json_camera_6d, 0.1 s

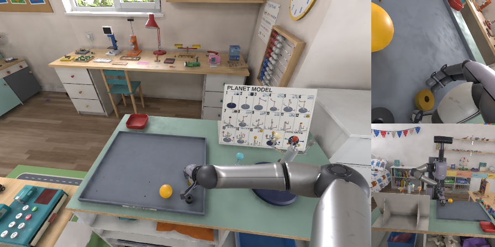R 20 237 669, 0 76 65, -39 -60 70, 39, tips 12 13 104, 20 65 105, 6 65 105, -8 34 53. Base. Head -8 41. Camera 1439, 0 -76 -66
{"arm": {"position": [0.020, 0.237, 0.669], "rotation": [-0.920, 0.258, -0.295, -0.392, -0.601, 0.696], "gripper": 0.039, "thumb": [0.012, 0.013, 0.104], "index": [0.020, 0.065, 0.105], "middle": [0.006, 0.065, 0.105], "ring": [-0.008, 0.034, 0.053]}, "base": [0.000, 0.000, 0.000], "head": [-0.139, 0.714]}

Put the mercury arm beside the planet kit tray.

{"arm": {"position": [0.021, 0.216, 0.651], "rotation": [-0.920, 0.258, -0.295, -0.392, -0.601, 0.697], "gripper": 0.040, "thumb": [0.012, 0.013, 0.104], "index": [0.020, 0.065, 0.105], "middle": [0.006, 0.066, 0.105], "ring": [-0.008, 0.034, 0.055]}, "base": [0.000, 0.000, 0.000], "head": [-0.139, 0.714]}
